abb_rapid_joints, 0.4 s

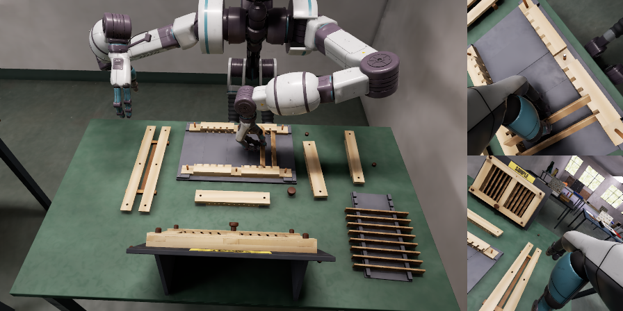R joints 32 70 38 133 78 -100 30, 501 -459 279, 0 0 -100, 100 0 0, 119, tips 21 -14 152, 30 130 154, 6 130 155. L joints 133 25 -109 124 89 -79 8, 495 29 49, 4 68 -73, -2 73 68, 0, tips 21 -48 152, 33 -68 154, 9 -68 154. Torso joints 373. Base. Camera 1409 -53 1055, -64 -2 -76, -3 100 0
T_ROB_R: MoveAbsJ [31.8,70.2,37.6,133.4,77.6,-100.1,30.1], vmax, fine, tool0;
T_ROB_R: g_MoveTo 119.0;
T_ROB_R: Set_thumb [21.3,-13.5,151.9];
T_ROB_R: Set_index [29.9,129.6,153.6];
T_ROB_R: Set_middle [5.8,130.3,154.5];
T_ROB_L: MoveAbsJ [132.9,25.1,-109.4,124.4,88.7,-78.7,7.6], vmax, fine, tool0;
T_ROB_L: g_MoveTo 0.1;
T_ROB_L: Set_thumb [21.3,-47.5,152.4];
T_ROB_L: Set_index [33.3,-67.7,154.5];
T_ROB_L: Set_middle [8.7,-68.5,154.1];
Set_torso [373.4];
Set_base [0.0,0.0,0.0];

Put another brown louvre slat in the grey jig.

T_ROB_R: Set_thumb [21.3,-13.4,152.0];
T_ROB_R: Set_index [30.0,129.5,153.6];
T_ROB_R: Set_middle [5.7,130.2,154.5];
T_ROB_L: MoveAbsJ [132.1,25.3,-109.2,123.2,90.3,-78.6,5.9], vmax, fine, tool0;
T_ROB_L: g_MoveTo 0.5;
T_ROB_L: Set_thumb [23.5,-62.7,146.5];
T_ROB_L: Set_index [31.4,-58.2,150.7];
T_ROB_L: Set_middle [7.8,-60.9,150.8];
Set_base [0.0,-0.1,0.0];
